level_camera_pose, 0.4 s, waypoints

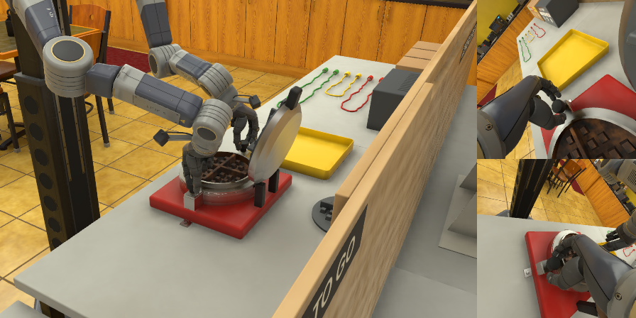R -92 581 964, 0 100 -1, -31 0 95, 36, tips 15 21 124, 23 72 125, 6 72 126, -9 40 66, -21 39 59. L 31 579 1186, 0 100 0, -59 0 -81, 36, tips 15 -22 124, 24 -72 125, 7 -72 125, -10 -41 66, -22 -40 59. Base. Camera 1484, 1 47 88, 100 -3 0
R477645491500600499469500595036t500500500i500500500m500500500r500500500l500500500 L508645547500600500441500419036t500500500i500500500m500500500r500500500l500500500 B500500500

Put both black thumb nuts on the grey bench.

R476645491499600500553501585036t501501500m499500500 L507645547500600500400500494035i501500500m501500500r500500499l500500499
